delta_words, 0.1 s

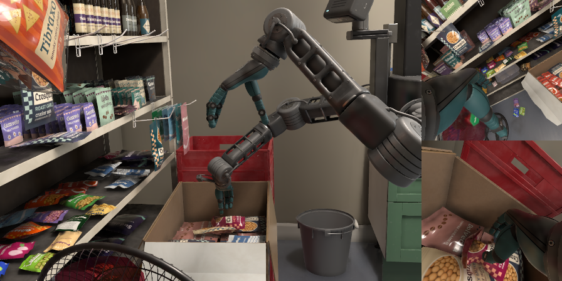R 17 660 1781, 0 100 0, 18 0 98, 45, tips 15 16 124, 21 77 126, 4 77 125, -13 78 122. L 56 178 1043, 0 100 0, 100 0 -8, 96, tips 15 12 123, 21 -106 124, 4 -106 125, -13 -107 122. Base. Camera 1159, -1 21 98, 100 5 0

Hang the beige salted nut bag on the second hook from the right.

R left 4 down 18 tipaway 0 open 1t500500500i500500500m500500500r500500500 L right 0 B500500500
